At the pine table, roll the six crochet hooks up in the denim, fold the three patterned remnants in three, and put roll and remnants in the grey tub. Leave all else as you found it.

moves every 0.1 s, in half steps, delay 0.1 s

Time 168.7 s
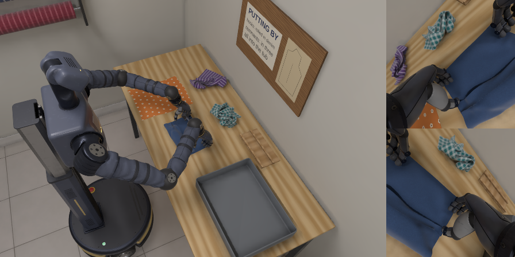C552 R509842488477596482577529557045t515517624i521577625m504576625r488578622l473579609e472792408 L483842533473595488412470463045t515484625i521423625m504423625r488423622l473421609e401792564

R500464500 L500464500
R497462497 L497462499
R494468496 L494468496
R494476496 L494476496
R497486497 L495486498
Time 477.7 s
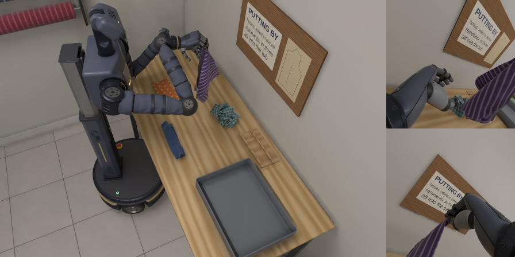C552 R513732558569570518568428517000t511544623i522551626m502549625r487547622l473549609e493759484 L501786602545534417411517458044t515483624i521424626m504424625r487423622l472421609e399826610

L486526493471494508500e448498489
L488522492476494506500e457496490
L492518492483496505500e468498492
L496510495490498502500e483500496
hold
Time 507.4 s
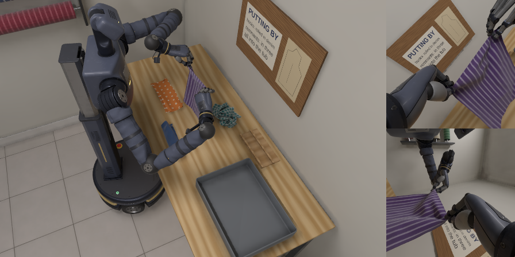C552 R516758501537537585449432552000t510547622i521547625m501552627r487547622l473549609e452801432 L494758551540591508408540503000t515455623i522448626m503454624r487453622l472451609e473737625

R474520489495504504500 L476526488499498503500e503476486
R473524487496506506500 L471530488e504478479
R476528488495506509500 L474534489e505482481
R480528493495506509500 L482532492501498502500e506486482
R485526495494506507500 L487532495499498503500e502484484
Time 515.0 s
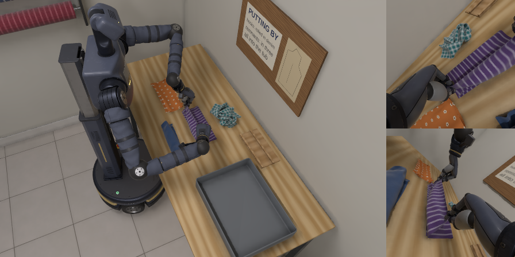C552 R513833500512589544494456590000t509548622i521546624m501552627r487547622l473549609e439803425 L491833550482598494407481468000t516454623i522447626m503454623r487453622l472451609e474759623

R526516511496490506500 L527516513494498516500
R526516511496490506500t510529484 L527518513494498518500e496498510
R526516511497490508500 L527518513494496518500
R526516511497490508500 L526518511494496516500
R524518512495488509500 L526518511494498516500
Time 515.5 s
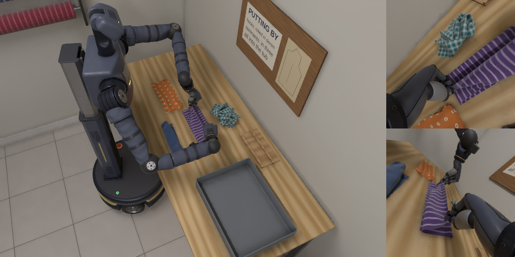C552 R520837503502591542488458590000t509548622i521546624m501553627r487547622l473549609e451803434 L498837553467594488413465467000t516454623i522447626m503454623r487453622l472451609e472760626

R524518512495488509500 L527518513494500516500
R526518511495490509500 L525520513494500516500
R526518511495492509500 L524520512494500516500
R521514509497492508500 L521514509494500511500
R514510507498494505500 L513510505497500508500
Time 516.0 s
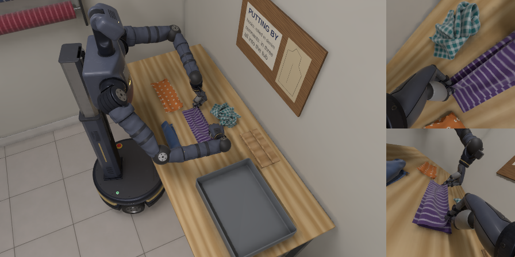C552 R526842506490592538483460590000t509549622i521546624m501553627r487547622l473549609e463801444 L505842556453587482419450469000t516454623i522447627m503454623r487453622l472451609e471763626

R506504504497498503500 L506506504
hold
L500498500500500500500
hold
L500500500
hold
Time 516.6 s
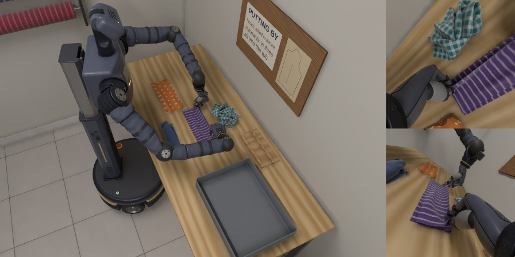C552 R527843506488592537482461590000t509549622i521546624m501553627r487547622l473549609e467800448 L506843557451585481420448469000t516454623i522447627m503454623r487453622l472451609e471764626

hold
hold
hold
hold
hold
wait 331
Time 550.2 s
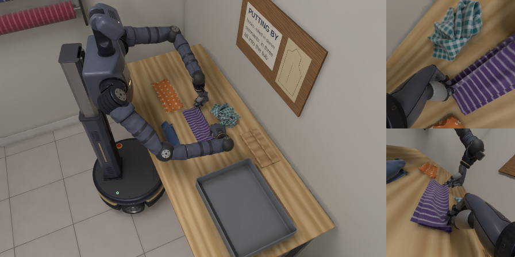C552 R527843506488592537482461590000t509550621i521546624m500554628r487547622l473549609e467800448 L506843557451585481420448470000t516454623i522447627m503454623r487453622l472451609e471764626

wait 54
Rt510527485 Lt504470483i497525488
Rt509519490i498489494m504489493r500503500l499504500 Lt503477488i498519492m502502498r500497500l500497501
Rt507499499i500505500m503501496r500511501l499509501 L501500502t501498497i499502498m501490501r500492500l499489501
Rt506480503i500517502m502510498r500514500l500518500 Lt500516501i501490499m500482502r500483500l499482501
Rt505475503i500520502m502511498r500517501l500515500 Lt499520502i501487499m500485502l500486500
Rt506472505i499523502m501511499r500511499l501508499 Lt499522502i501488498m501482502r501491499l501493499
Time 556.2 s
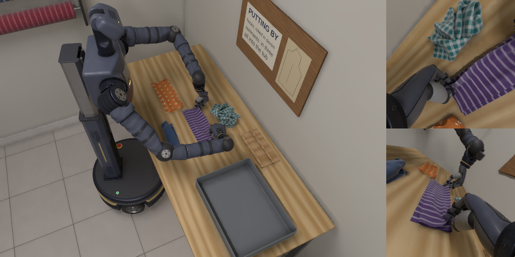C552 R527843506488592537482461590001t511542622i522555625m503561626r487559622l472562610e467800448 L506843557451585481420448469005t516461623i521440626m504442624r487440622l471437610e471764626

Rt502487501i499511500m501505500l501505499 Lt500510501i500494500m501492501r500494500l501496499
Rt500498500i499503500 Lt500502500i500499500m500497500
Ri500498500m500499500 Lt500498500
Rt500503500 L503500501
Rt500503500i500499500r500495500l500495500
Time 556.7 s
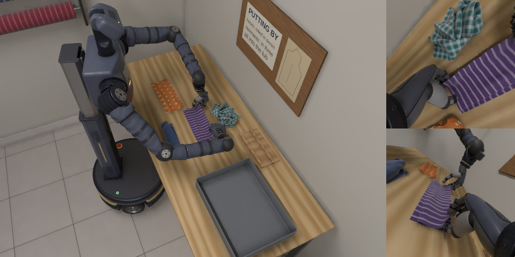C552 R527843506488592537482461590028t515525624i521568625m504568625r487568621l473570609e467800448 L506843557451585481420448469027t515474624i521432625m504432625r487432622l472431609e471765626

R502500499t500507499i500498500m500498500 L503498501
Rt500508498i500497499 L503498503
R501498497t500505499m500498499r500498500l500498500 L506498504
R501498497t500501500i500499500r500498500 L506498504
R503496497t500498501i500501501m500499500 L504496505
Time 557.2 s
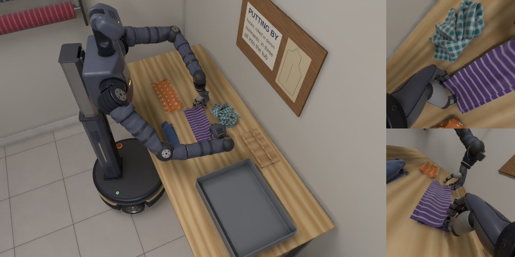C552 R528843506488592537482461590017t515533623i521564624m504565625r487562621l473564609e467799448 L507843558451585481420448469026t515474624i521432625m504433625r487432622l472431609e471764626

L504496505t500502500i500498500m500498500r500498500l500497500
R504496498t500497501i500501500m500501501r500501500l500501500 L504496505
R503494497t500495501i500502500m500503501r500505500l500504500 L504494505
R502486495t500494500i500503500m500504500r500508500l500507500 L503486507
R503478492t500495500i500503500r500507500l500506500 L501478513
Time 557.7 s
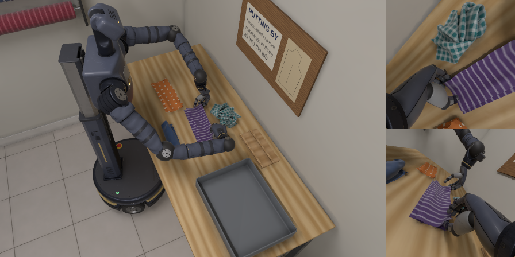C552 R529842505488592537482461590024t515528624i521567625m504567626r487564621l473567609e467799448 L508842559451585481420448470030t515476624i521431625m504431625r487430622l472428609e471764626

R505468491l500504500 L500468515
R505462491 L501462517e496474517
R505464491 L502466514
R504472494 L501476513
R503484497 L500486506
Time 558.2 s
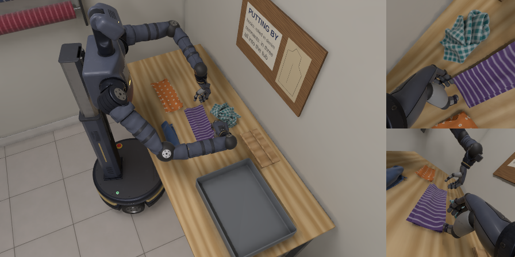C552 R530833503488592537482461591030t515525624i521569625m504569625r487570621l473572609e468796446 L509833563451585481420448469030t515476624i521431625m504431625r487430622l472428609e470759630

L499494503
hold
hold
R500494504500502500500t500497500i500503500m500503500r500503500l500503500 L499490513497498497500t500502500i500498500m500497500r500498500l500498500
R500486511497506499500 L499480529491496493500t500505500i500495500m500495500r500495500l500495500
R501478519493510499500 L499468544484494487500
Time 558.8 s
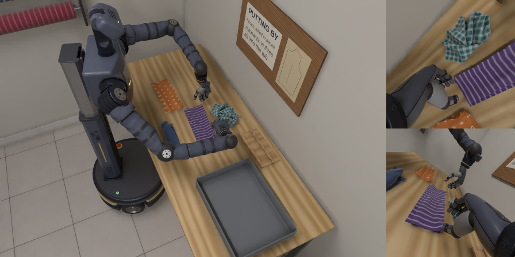C552 R530832503488592537483461591031t515524624i521570625m504570625r487571621l473572609e469796445 L509831564452585481420448469031t515476624i521430625m504430625r487430622l472427609e469758633

R503474527491512499500m500501500 L499460555480494482500
R504474531491512499500 L496458558480494482500
R503478533491514499500e501494493 L495458554478492483500
R502482536490514498500 L493460551478492483500
R503488538490514498500 L490462548478492483500e425490559
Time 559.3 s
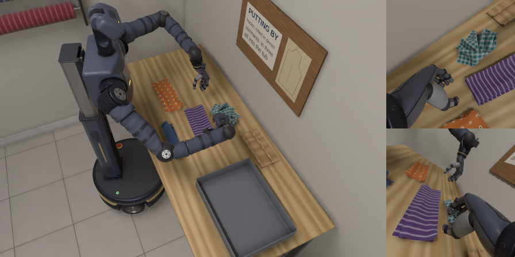C552 R531826510492595531493469595035t515522624i521572625m504572625r487573621l473574609e468795444 L509821577466586463415455473040t515481624i521426625m504426625r487425622l472423609e453755652

R501494545491514499500 L486464545478492483500e423490554
R501498549491514499500 L485464543477492481500e421490548
R500500556490514498500 L483466542474492480500e417498541
R501500565490516498500 L482468540474492480500e414496538
R501500569490516498500 L483468537475492482500
